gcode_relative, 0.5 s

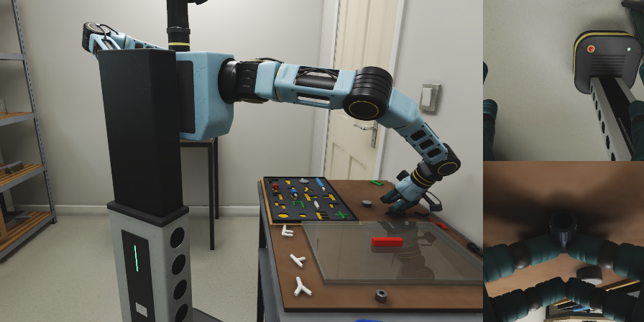R 333 -586 23, 26 44 -86, -87 50 0, 2, tips 19 -9 108, 19 10 108, -19 8 108, -19 -5 108. L 368 299 254, 0 0 -100, 0 -100 0, 112, tips 19 66 131, 19 -66 131, -19 -66 131, -19 66 131. Base. Camera -645 -620 430, 83 49 -29, 51 -86 1

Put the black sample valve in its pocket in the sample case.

T1 G91 G1 X-0.3 Y4.1 Z24.6 A0.1 B-0.2 C0.5 S0.0
